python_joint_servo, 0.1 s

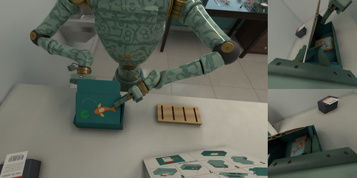R joints 39 50 -73 131 11 -89 113, 464 -182 106, 88 4 -48, 0 -100 -9, 2. L joints 89 36 -122 114 -27 -30 69, 471 1 125, 49 -79 -37, -67 -7 -74, 41. Torso joints 346. Base. Camera 775 88 682, -58 -3 -82, -11 99 5
right.servo_j([0.689, 0.881, -1.276, 2.291, 0.198, -1.551, 1.970])
right.gripper.move(0.002)
left.servo_j([1.556, 0.634, -2.131, 1.988, -0.469, -0.523, 1.199])
left.gripper.move(0.041)
torso.move(0.346)
base.move(0.000, 0.000, 0.000)

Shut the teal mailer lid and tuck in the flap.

right.servo_j([0.688, 0.882, -1.278, 2.290, 0.191, -1.546, 1.971])
right.gripper.move(0.000)
left.servo_j([1.547, 0.619, -2.109, 1.968, -0.487, -0.505, 1.203])
left.gripper.move(0.001)
